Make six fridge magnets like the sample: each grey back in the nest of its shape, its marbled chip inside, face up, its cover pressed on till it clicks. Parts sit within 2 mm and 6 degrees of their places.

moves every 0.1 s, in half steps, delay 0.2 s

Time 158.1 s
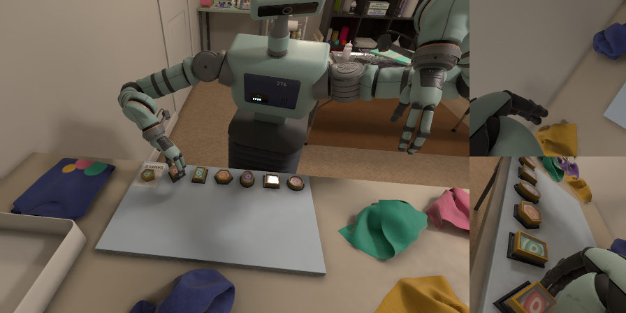C541 R461632386500600500576500435033t513516604i518561605m504561605e412609462 L584565347500600500528500596081t513510603i518411604m503410605e652558392

hold
R501502501t501512498i500493499m500496499
R501506501t502523494i499486496m500492498
R501510501t503534488i499479494m500489497
R501514501t503535487i499479493m500489497
R500516500i500479493m500489497
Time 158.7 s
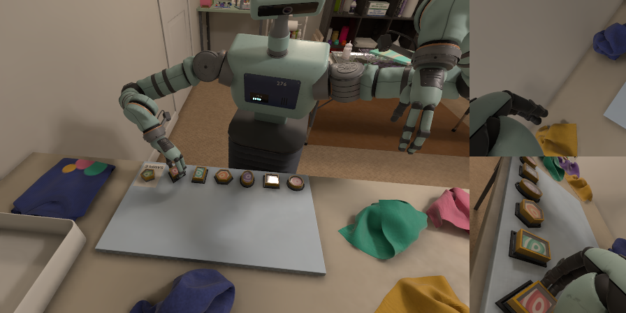C541 R462633386500600500576500435032t513516604i518560605m504561605e412610462 L584565347500600500528500596081t513510603i518411604m503410605e652558392

R500518500t504535487
R500518500i500479493
R500516500
R499506501
R499498501
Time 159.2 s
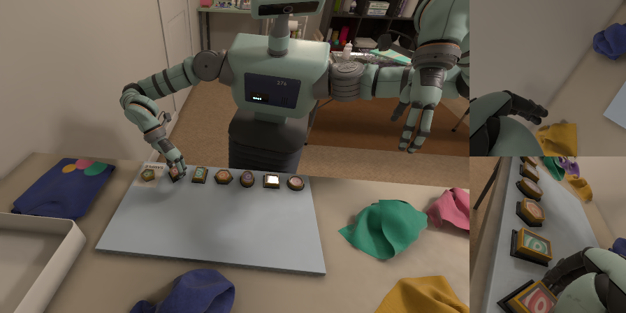C541 R462634386500600499576500435030t513516604i518559605m503560604e412610462 L584565347500600500528500596081t513510603i518411604m503410605e652558391

R501498501
R501498501
hold
hold
Rt502527491i499484495m500491497
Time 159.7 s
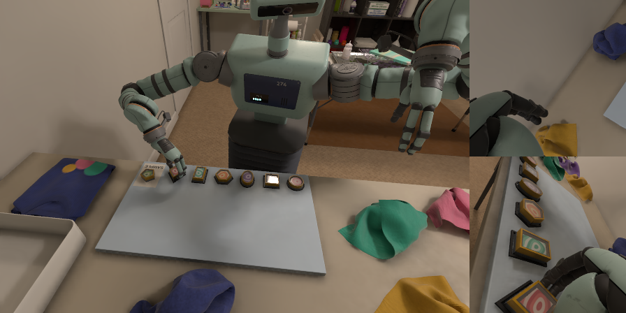C541 R462633386500600500576500435030t513516604i518559605m503560605e412609462 L584565347500600500528500596081t513510603i518411604m503410605e652558391

Rt501510498i500494499m500497499
Rt500499500i500501500m500501500
Rt500499500i500501500
Rt500499500i500502500m500502500
Rt500498500i500502500m500502500
Rt500494500i500506500m500506500
R500494503t500489499i500511500m500511500
R500480503t500492500e499498493
R498458504
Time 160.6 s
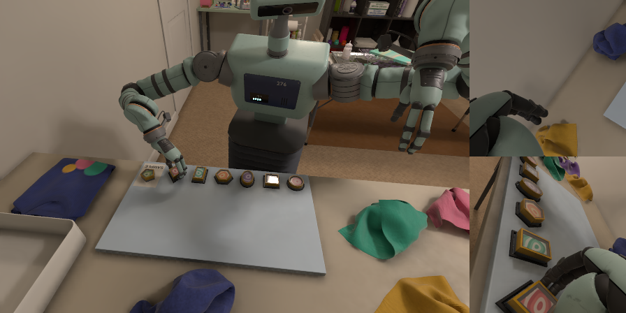C541 R462634386500600500576500435038t513512604i518563605m503564605e412609462 L584565347500600500528500596081t513510603i518411604m503410605e652558392

R487430512t500499500
R475406523t500501500
R472396528e484430518
R473402527
R485440516
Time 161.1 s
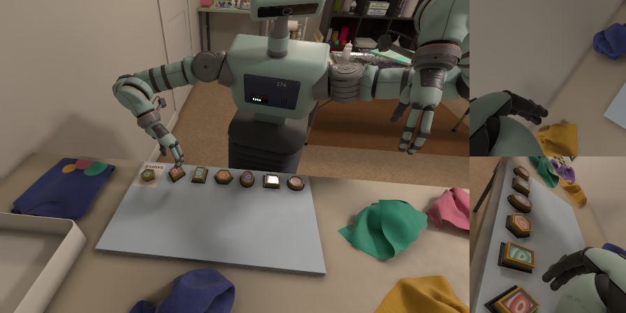C541 R459619388500600500576500435055t513505604i518573605m503573605e409599463 L584565347500600500528500596081t513510603i518411604m503410605e652558391

R494480505
R499496501
hold
hold
hold
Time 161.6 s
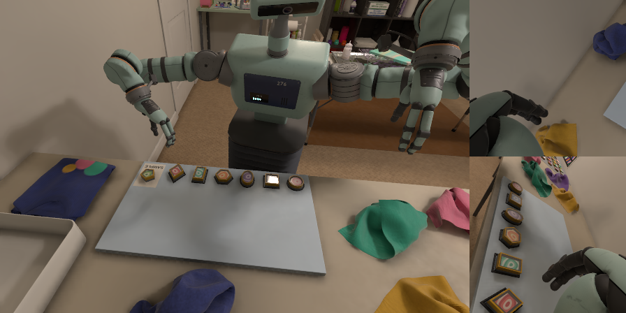C541 R455606392500600500576500435055t513505604i518573605m503573605e407590466 L584565347500600500528500596081t513510603i518411604m503410605e652558392

hold
hold
R501498501
hold
hold
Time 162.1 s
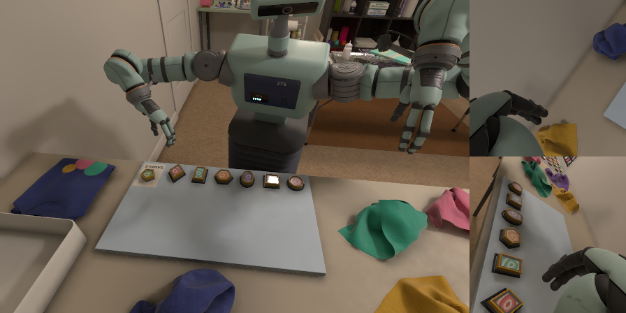C541 R455606392500600500576500435055t513505604i518573605m503573605e407590466 L584565347500600500528500596081t513510603i518411604m503410605e652558392

hold
hold
hold
hold
hold
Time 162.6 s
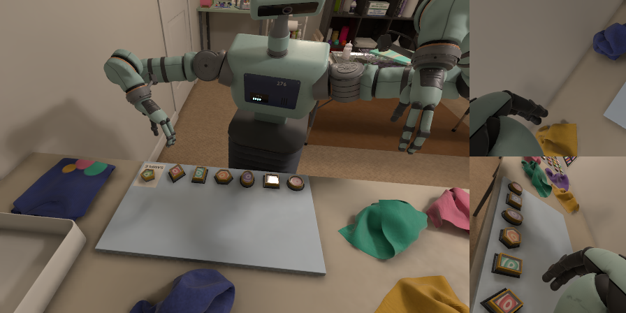C541 R455606392500600500576500435055t513505604i518573605m503573605e407590466 L584565347500600500528500596081t513510603i518411604m503410605e652558392

done
